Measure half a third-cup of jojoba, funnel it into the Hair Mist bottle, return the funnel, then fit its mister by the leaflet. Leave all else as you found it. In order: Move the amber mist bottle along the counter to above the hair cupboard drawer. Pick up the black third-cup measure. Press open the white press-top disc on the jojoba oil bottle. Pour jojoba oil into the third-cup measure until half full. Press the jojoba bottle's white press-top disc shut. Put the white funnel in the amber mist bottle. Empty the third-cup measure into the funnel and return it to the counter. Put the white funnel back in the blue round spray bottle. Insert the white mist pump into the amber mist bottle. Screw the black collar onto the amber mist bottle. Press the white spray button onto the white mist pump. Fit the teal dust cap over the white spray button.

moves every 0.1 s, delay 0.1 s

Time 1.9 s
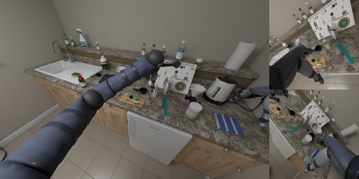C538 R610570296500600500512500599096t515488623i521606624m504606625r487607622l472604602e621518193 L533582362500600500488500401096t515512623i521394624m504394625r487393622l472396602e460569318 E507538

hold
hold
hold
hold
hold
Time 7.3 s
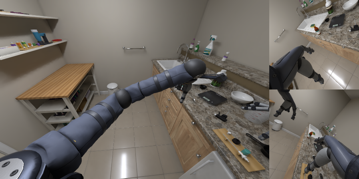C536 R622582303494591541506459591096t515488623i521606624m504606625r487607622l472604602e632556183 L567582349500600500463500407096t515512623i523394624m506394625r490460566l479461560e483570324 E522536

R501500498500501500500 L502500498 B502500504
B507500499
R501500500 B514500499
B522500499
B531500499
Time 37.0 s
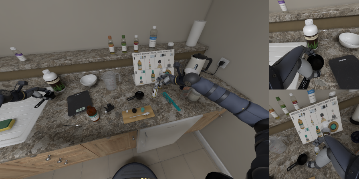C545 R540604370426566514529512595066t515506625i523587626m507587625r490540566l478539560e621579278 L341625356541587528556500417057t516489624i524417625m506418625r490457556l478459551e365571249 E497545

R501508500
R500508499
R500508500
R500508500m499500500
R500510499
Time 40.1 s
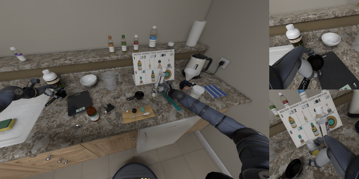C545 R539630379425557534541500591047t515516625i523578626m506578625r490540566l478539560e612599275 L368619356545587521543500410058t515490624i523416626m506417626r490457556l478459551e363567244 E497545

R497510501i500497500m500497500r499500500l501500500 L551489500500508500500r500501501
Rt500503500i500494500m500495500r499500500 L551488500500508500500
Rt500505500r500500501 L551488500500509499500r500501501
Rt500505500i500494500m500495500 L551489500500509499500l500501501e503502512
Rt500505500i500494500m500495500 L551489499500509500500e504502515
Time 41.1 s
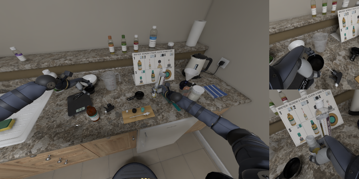C545 R537635380425557534541500591020t516527625i523562626m506564626r490540566l479539560e609601275 L423608355550587506512500401059t515491625i524416626m506417625r490458558l478460553e366570256 E497545

Rt500502499i500498499m500498499 L551489499500508500500
Rt501508498i499497498m500497498r500500499l500500499 L551489499500509500500
Rt501510498m500496499r500500497l500500497 L551488500500509500500
Rt500507499 L551489500500508499500e521503531
Rt500505499r500500497l500500497 L551489500500508500500e523500532
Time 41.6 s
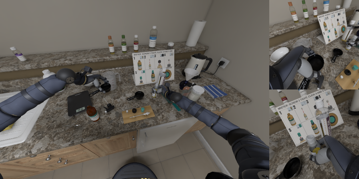C545 R537635380425557534541500591014t516531624i523557625m507562625r490540564l479539558e609602275 L454601354550587497494500400059t515491625i524416626m506417625r490458558l478460553e375574272 E497545

Rt500504499r500501498l500501498 L551489499500509500500
Ri500498500 L549489499500508500500
Rr500501499 L545490499500507500500
L536492500500506500500t501493500m500503500
L526494500500505500500
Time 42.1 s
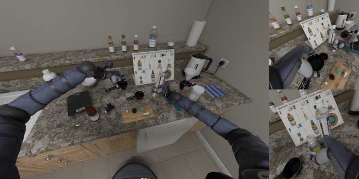C545 R537635380425557534541500591013t515532624i524558626m507561625r490541561l478540555e609601275 L481595354549587489479500402059t515491625i524416626m506417625r490458558l478460553e389575289 E497545

L514496500
R499498500i500497499
R499490500r500501499l500500499
R499480500
R499472499501500499500e507488504
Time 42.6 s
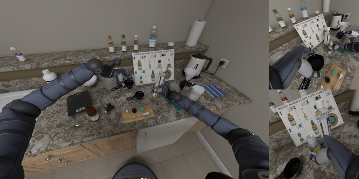C545 R537633380425557534541500591012t515531624i524557625m507561625r490541561l478540555e610601275 L488593354548587487474499403059t515491625i524416626m506417626r490458558l478460553e394574293 E497545

R495468497503500497500t501505499e506489504
R485467493506501493500r500500499e498498504
R476468489508502488500l501500499e490506506
R472468488510503486500e486508509
R471467488511504486500e483508513
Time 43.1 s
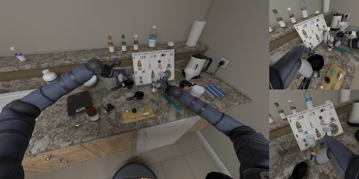C545 R533618378430561538542491590012t515532624i524557625m507560625r490542560l478540554e609599278 L488593354548587487474499403059t515491625i524416626m506417626r490458558l478460553e394574293 E497545

R471467487511503486500e480506516
R471467487511503486500e477504519
R471467487511503486500e475502521
R470468487511503485500e472500523
R470468487511503485500e470497524
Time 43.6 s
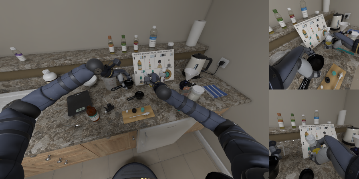C545 R517598371453567558541458581012t515532624i524557625m507560625r490542559l479540553e598601287 L488593354548587487475499403059t515491625i524416626m506417626r490458558l478460553e394574293 E497545

R471468488511503486500e469495523
R473470489511503487500e470493522
R476474489510502487500e473490520
R483482492508502489500
R492490497507501490500
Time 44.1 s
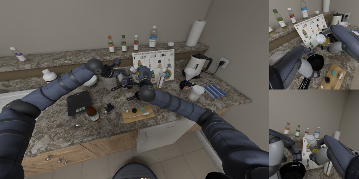C545 R504583365473564572532435569012t515532624i524557625m507560625r490542559l479540553e582598299 L488593354548587487475499403059t515491625i524416626m506417626r490458558l478460553e394574293 E497545

R499497500508500488500
R503500502509500486500
R505502503510500485500t502505499i499497499
R505502503510500485500
R504502502510500485500e510492501
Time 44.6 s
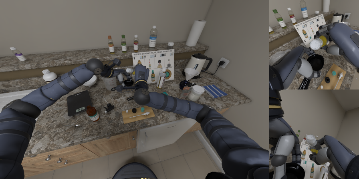C545 R502579365490554584513417555012t516532624i524557625m507560625r490542559l479540553e582595301 L488593354548587487475500403059t515491625i524416626m506417626r490458558l478460553e394574293 E497545

R503501501510500484500e509491501
R503500501510500484500
R502500501510500485500
R501498501510500485500
R500497500509500485500e507490503
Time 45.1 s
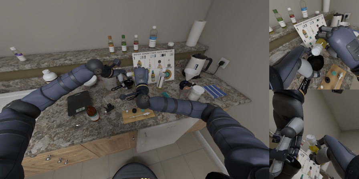C545 R504579366503539592489409539012t517532624i524556625m506560625r490542559l479540553e586592301 L488593354548587487475500403059t515491625i524416626m506417626r490458558l478460553e394575293 E497545

R500497500509500485500
R500497500510500484500
R500497499511500485500t499505499
R500497498511501486500
R499497497511502486500
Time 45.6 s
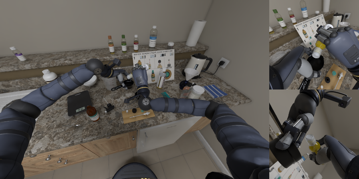C545 R505576367513516598459411520011t516532624i524556625m506560625r490542559l479540553e589587302 L488593354548587487475499403059t515491625i524416626m506417626r490458558l478460553e394574293 E497545

R499498496512502487500e501494502
R498498495513503488500e499495503
R498498495514504489500
R497499494514504489500
R497499493514504488500
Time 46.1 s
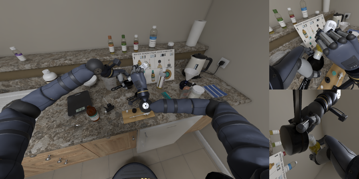C545 R504574365519491598441420504011t516532624i524556625m506560625r490542559l479540553e589585303 L488593354548587487475500403059t515491625i524416626m506417626r490458558l478460553e394574293 E497545

R497498493513503489500
R497499495510503491500
R498499497506502495500
hold
hold
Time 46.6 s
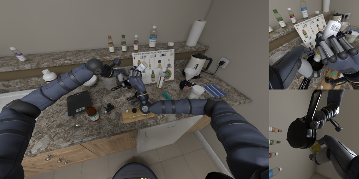C545 R502573361521465591426433491011t516532624i524556625m506560625r490542559l479540553e588585304 L488593354548587487475500403059t515491625i524416626m506417626r490458558l478460553e394574293 E497545

hold
hold
R501499500
hold
hold
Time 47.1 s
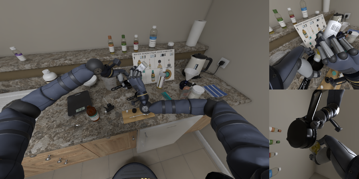C545 R503573361521464591426434491011t516532624i524556625m506560625r490542559l479540553e588585304 L488593354548587487475500403059t515491625i524416626m506417626r490458558l478460553e394574293 E497545

R501500499
hold
hold
R498503504t500514496i499494498m499495498
R497506508t502526490i498488495m499489495
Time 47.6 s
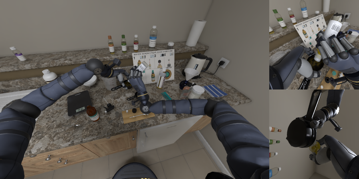C545 R503573361521464591426434491011t516532624i524556625m506560625r490542559l479540553e589585304 L488593354548587487475500403059t515491625i524416626m506417626r490458558l478460553e394574293 E497545

R497507508t504536483i496483492m499484492r499500499l500501499e494499503
R497507507r499501498
R498504505t502531485i498484493l500501498
Rt500529486i500482492r500500499
Rt499529486i499483493
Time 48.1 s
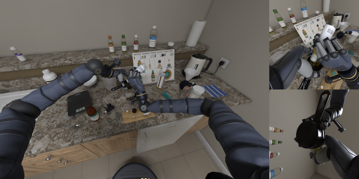C545 R502576365521464591426434491003t519538622i519555624m506555624r490543557l479541552e586586305 L488593354548587487475499403059t515491625i524416626m506417626r490458558l478460553e394574293 E497545

Rt499530485i496490496
Ri495495499
hold
Ri496489495
Ri497486494r500499500
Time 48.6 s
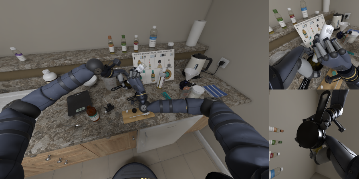C545 R501576365521464591426434491002t518538622i523553624m507556624r490544556l478542551e586586305 L488593354548587487475499403059t515491625i524416626m506417626r490458558l478460553e394574293 E497545

hold
hold
Rt498530485i496490495
hold
hold
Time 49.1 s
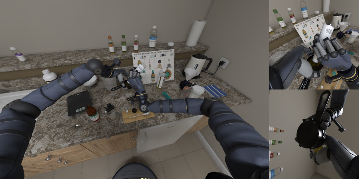C545 R502576365521464591426434491001t518537622i524551623m507556624r490544556l478542551e586586305 L488593354548587487475499403059t515491625i524416626m506417626r490458558l478460553e394574293 E497545

hold
Rt497529486i498489496m498487492
hold
hold
hold
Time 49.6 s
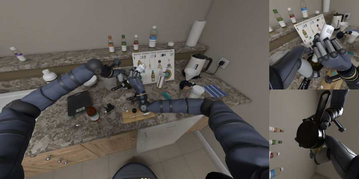C545 R502576365521464591426434491002t518537622i523552623m504556624r490544556l478542551e586586305 L488593354548587487475499403059t515491625i524416626m506417626r490458558l478460553e394574293 E497545

hold
Rt496530486m501486491
hold
hold
Rt495529486m499487492
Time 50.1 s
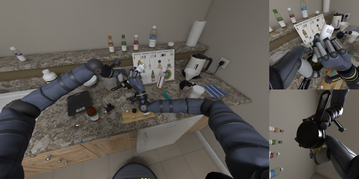C545 R502576365521464591426434491002t518537622i523552623m506556624r490544556l478542551e586586305 L488593354548587487475499403059t515491625i524416626m506417626r490458558l478460553e394574293 E497545

hold
hold
hold
hold
hold
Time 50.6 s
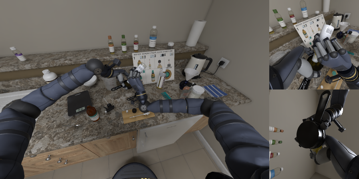C545 R502576365521464591426434491002t518537622i523552623m506556624r490544556l478542551e586586305 L488593354548587487475499403059t515491625i524416626m506417626r490458558l478460553e394574293 E497545

hold
Rt494529486i497490496m500486491
Rt492523490i498493498m500490494
Rt491515495i499497500m498495497r500499499
Rt493510497i500499500m497498499
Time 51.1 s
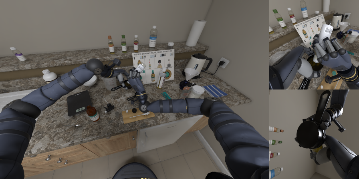C545 R502576365521464591426434491001t516537622i523552623m509555623r490544557l478542551e586586305 L488593354548587487475499403059t515491625i524416626m506417626r490458558l478460553e394574293 E497545

Rt494508498i500499500m498498499
Rt496508498i500499500m499498499 Lt499493500m500504499
Rt497507498m499499499
Rt497506498i500499500m500500499
Rt498505498
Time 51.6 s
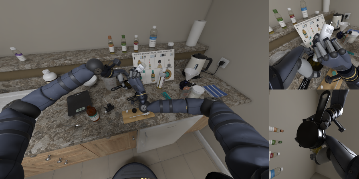C545 R502576365521464591426434491008t514533624i524555625m506557625r490544556l478542551e586586305 L488593354548587487475499403059t515491625i524416626m506417625r490458558l478460553e394574293 E497545

Rt498505499i500499499r500499500
Rt498504499m500499499
Rr500499501l500500501
Ri500501500 Lt501493499
Rt499504499r500499501
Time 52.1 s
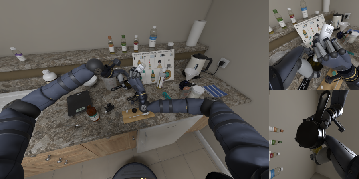C545 R502576365521464591426434491009t514533624i524555624m507558625r490544557l478542551e586586305 L488593354548587487475499403059t514491625i524416626m506417625r490458558l478460553e394574293 E497545

Rl501499501
hold
Ri500499500m499499499r500499501
hold
Rt500503499l500500501
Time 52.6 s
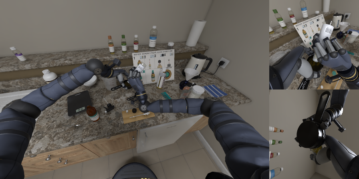C545 R502576365521464591426434491009t514533624i524556625m507559625r490543558l479541552e586586305 L488593354548587487475499403059t515491624i524416626m506417625r490458558l478460553e394574293 E497545

Rm500498499
hold
hold
hold
hold
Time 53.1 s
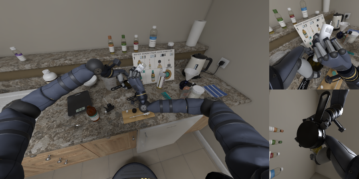C545 R502576365521464591426434491009t514533623i524556625m507560625r490543558l478541553e586586305 L488593354548587487475499403059t515491624i524416626m506417625r490458558l478460553e394574293 E497545

hold
hold
hold
hold
Lt502493500
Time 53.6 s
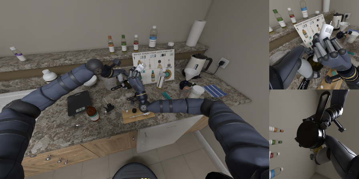C545 R502576365521464591426434491009t514533623i524556625m507560625r490543558l478541553e586586305 L488593354548587487475499403059t515491624i524416626m506417625r490458558l478460553e394574293 E497545

Rt501503500
hold
hold
hold
hold
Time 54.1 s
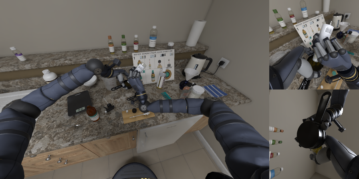C545 R502576365521464591426434491010t515533624i524556625m507560625r490543558l478541553e586586305 L488593354548587487475499403059t516491624i524416626m506418625r490458558l478460553e394574293 E497545

hold
hold
Lt499493500
hold
hold
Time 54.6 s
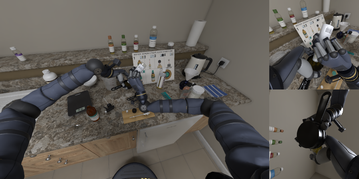C545 R502576365521464591426434491010t515533624i524556625m507560625r490543558l478541553e586586305 L488593354548587487475499403059t516491624i524416626m506418625r490458558l478460553e394574293 E497545

hold
hold
hold
hold
hold
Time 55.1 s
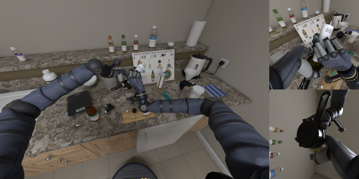C545 R502576365521464591426434491010t515533624i524556625m507560625r490543558l478541553e586586305 L488593354548587487475499403059t515491624i524416626m506418625r490458558l478460553e394574293 E497545

hold
hold
hold
hold
Rt501504499i499499500
